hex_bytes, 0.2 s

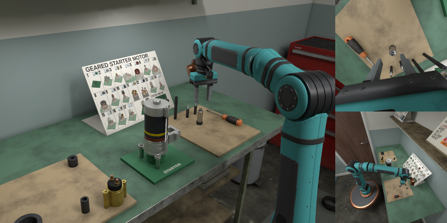R 171 524 1217, 3 100 -4, -92 1 -38, 50. Base. Camera 654, 2 44 90, 100 -4 0

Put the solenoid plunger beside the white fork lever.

8008127F78098128008C1800800800
